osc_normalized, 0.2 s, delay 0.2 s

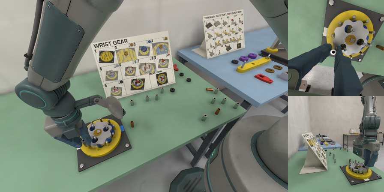R 488 391 75, 0 -2 -100, -32 -95 2, 14. Camera 175 368 499, 57 -45 -69, -65 -76 -4

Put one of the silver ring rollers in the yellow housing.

[0.000, 0.001, -0.042, 0.000, 0.000, 0.000, 0.81]
